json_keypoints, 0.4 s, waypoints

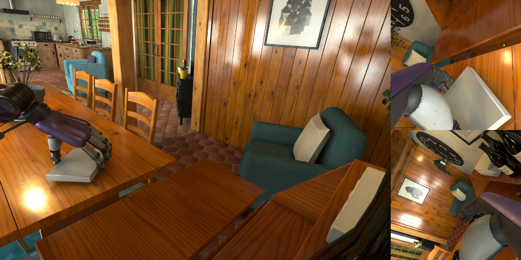R 662 10 1303, -22 97 1, 93 22 -28, 168, tips 26 -19 216, 37 182 218, 7 183 219, -22 184 213, -49 181 180. L 539 676 800, -3 33 -95, -100 0 3, 166, tips 32 12 218, 43 -180 216, 5 -180 216, -22 -194 207, -49 -191 173. Camera 996 -163 1329, 4 92 -39, 100 -2 6
{"right": {"points": [689.0, -107.1, 1302.3, 574.4, -10.4, 1329.7, 750.1, 30.1, 1276.3], "thumb": [26.3, -18.6, 216.2], "index": [36.8, 182.5, 218.3], "middle": [7.0, 183.2, 219.3], "ring": [-21.9, 183.9, 212.8], "little": [-49.0, 180.8, 180.0]}, "left": {"points": [542.5, 637.3, 913.4, 446.4, 676.5, 802.5, 632.5, 676.4, 797.5], "thumb": [31.5, 12.5, 218.0], "index": [42.7, -179.9, 216.5], "middle": [5.1, -179.8, 216.4], "ring": [-21.6, -194.3, 207.0], "little": [-48.9, -190.8, 173.4]}}

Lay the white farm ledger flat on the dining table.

{"right": {"points": [688.8, -107.3, 1302.4, 574.2, -10.6, 1329.7, 749.9, 29.9, 1276.4], "thumb": [26.1, -18.5, 216.2], "index": [36.9, 182.3, 218.3], "middle": [6.9, 183.1, 219.3], "ring": [-22.0, 183.8, 212.8], "little": [-49.1, 180.7, 180.0]}, "left": {"points": [541.5, 636.9, 895.3, 453.1, 676.0, 784.3, 623.8, 676.0, 779.6], "thumb": [31.0, -15.0, 222.6], "index": [43.4, -165.6, 219.5], "middle": [3.7, -168.5, 217.6], "ring": [-21.7, -195.2, 206.4], "little": [-48.9, -191.0, 173.6]}}
